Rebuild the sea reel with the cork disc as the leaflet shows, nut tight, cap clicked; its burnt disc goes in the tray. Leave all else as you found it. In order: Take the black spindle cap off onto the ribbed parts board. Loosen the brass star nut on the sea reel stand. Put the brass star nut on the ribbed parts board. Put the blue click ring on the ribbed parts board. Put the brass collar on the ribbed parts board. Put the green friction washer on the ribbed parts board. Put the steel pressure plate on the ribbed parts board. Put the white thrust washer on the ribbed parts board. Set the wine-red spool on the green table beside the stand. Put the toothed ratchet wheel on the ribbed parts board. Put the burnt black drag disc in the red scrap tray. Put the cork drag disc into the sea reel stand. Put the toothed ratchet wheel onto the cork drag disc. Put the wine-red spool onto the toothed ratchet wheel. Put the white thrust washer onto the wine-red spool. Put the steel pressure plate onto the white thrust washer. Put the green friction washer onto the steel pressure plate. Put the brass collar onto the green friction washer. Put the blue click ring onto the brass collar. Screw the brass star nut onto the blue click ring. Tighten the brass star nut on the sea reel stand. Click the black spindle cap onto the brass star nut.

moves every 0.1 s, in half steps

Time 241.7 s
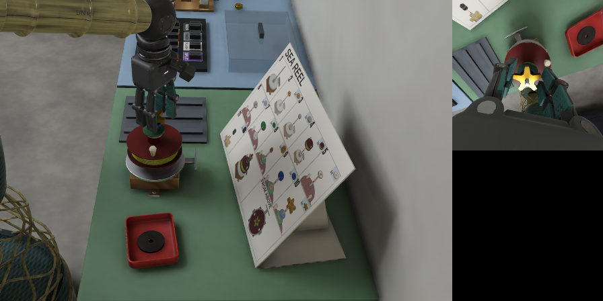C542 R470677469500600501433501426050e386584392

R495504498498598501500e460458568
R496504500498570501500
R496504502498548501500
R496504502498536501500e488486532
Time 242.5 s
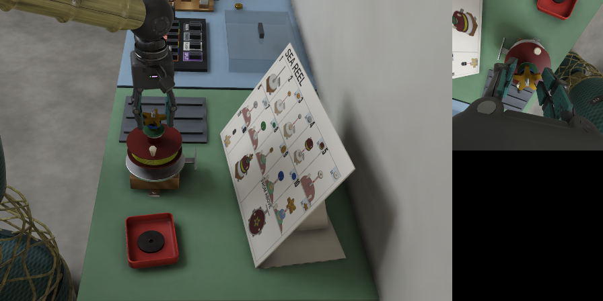C542 R469677468501600500402501481050e376575407

R499504503499508503500
R499504503499506503500
R499504503498506501500
R499504503498506501500
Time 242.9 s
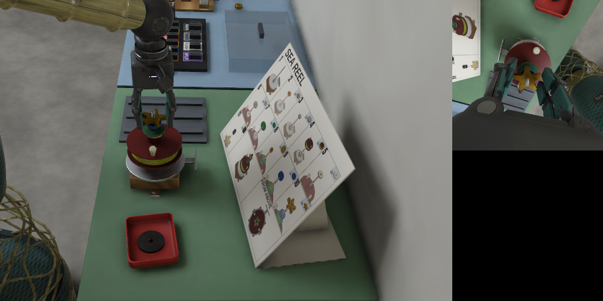C542 R469677468501600500401501485050e375574409

R499504503500506500500
R499504503500506500500
R499504503498508501500
R500500500500500500500
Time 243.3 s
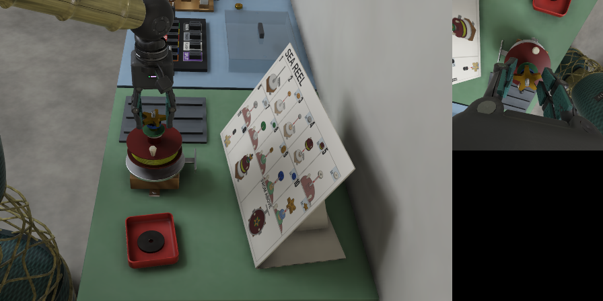C542 R469677468500600500401500488050e375574410

hold
hold
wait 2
R501500502500498500514
hold
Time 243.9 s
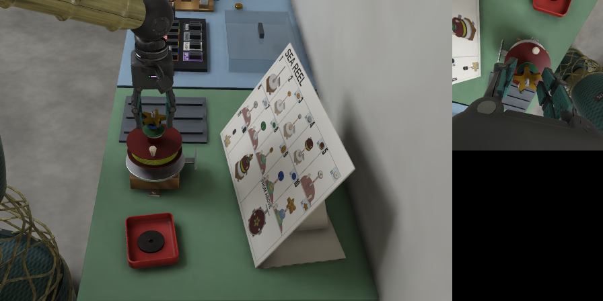C542 R469677468500600500401500487050e375574409

hold
hold
R500494500
R500482500
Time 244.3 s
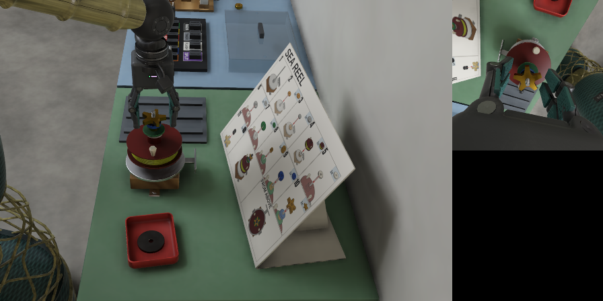C542 R469677468500600500401500487064e375574409

R499466503500494500500
R497446508500484500500e490498482
R494444522500472500492
R490460542500460500500
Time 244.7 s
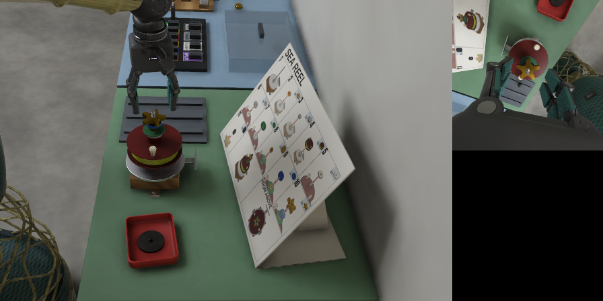C542 R469667470501600500403501475062e373573407

R485484566500452500482
R480504583501448502500e534514509
R478524590501442502484e547520512
R479542586500436500500e554526513
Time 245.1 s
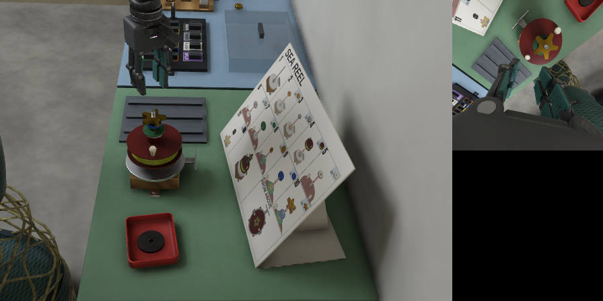C542 R465667487500600500421500439032e380576409

R480560579500432500496
R482576564501430502500
R488590547503430501500e573544496
R491596530503434501500e574550489
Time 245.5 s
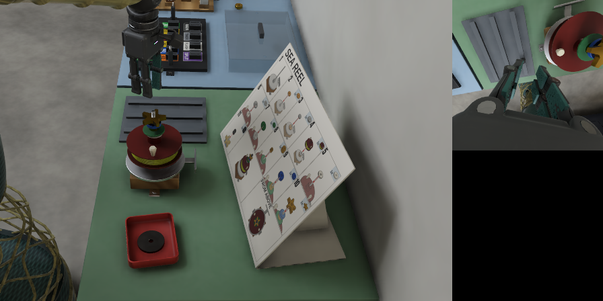C542 R461683502500600500463500407029e394584411

R495598519503440501500e568550490
R499590512502450499500e558546492
R498576505500462500500e545538493
R498550501500476500500e529526496
